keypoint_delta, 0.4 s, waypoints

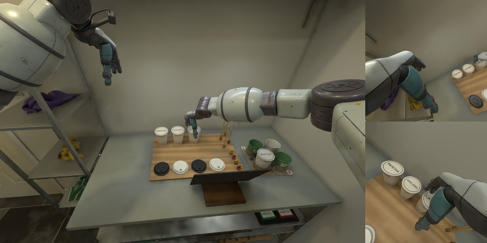R 59 577 717, 1 100 1, -29 0 96, 108, tips 21 -6 153, 34 122 155, 9 122 155. L -277 184 574, 0 100 0, 12 0 -99, 119, tips 22 14 152, 30 -130 154, 6 -130 154. Base. Camera 746, 0 58 81, 100 0 0

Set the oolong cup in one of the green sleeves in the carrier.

R415510549493501498508501502t500500500i500500500m500500500 L500501500500500500500500500 B500500500
